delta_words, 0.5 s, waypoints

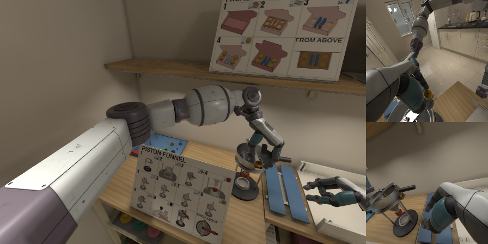R 492 521 330, -68 65 34, 46 0 89, 10, tips 21 37 153, 23 80 154, 8 54 93. L 303 427 399, -13 97 -22, -80 2 59, 16, tips 21 -32 153, 23 -81 155, 9 -55 84. Base. Camera 696, 0 52 85, 100 0 0

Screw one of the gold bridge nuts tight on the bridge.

R right 0 open 1t500500500i500500500m500500500 L up 1 away 1 ccw 16 close 2t500497500i500499500m500500507 B500500500
